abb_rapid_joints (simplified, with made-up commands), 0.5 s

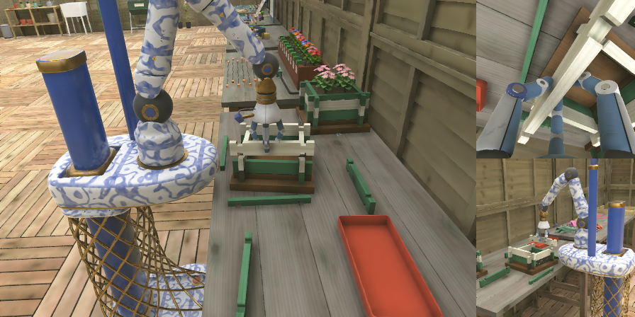R joints -4 11 0 131 0 38 -80, 388 18 170, 0 0 -100, 12 99 0, 27, tips 0 -12 148, 22 15 147, -21 16 146. Torso joints 588. Base. Camera 321 -915 661, -2 87 -49, 100 0 -5
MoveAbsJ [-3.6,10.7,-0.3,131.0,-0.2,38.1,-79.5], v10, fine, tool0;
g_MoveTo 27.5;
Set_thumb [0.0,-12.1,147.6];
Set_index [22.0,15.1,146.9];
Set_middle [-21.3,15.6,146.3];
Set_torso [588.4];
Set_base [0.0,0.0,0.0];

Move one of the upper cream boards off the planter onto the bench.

MoveAbsJ [11.8,19.0,-3.5,132.9,1.7,28.1,-105.1], v300, fine, tool0;
g_MoveTo 12.8;
Set_thumb [0.0,3.3,139.7];
Set_index [17.3,5.0,144.0];
Set_middle [-19.1,5.5,143.7];
